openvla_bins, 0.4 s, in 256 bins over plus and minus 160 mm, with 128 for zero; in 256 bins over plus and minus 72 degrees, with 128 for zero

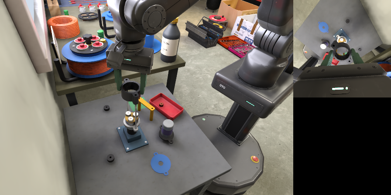R -45 -29 513, -5 73 68, -98 -17 11, 57. Base. Camera 1265, 4 -73 -69

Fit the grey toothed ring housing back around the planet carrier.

128 135 134 128 128 128 109 128 128 128
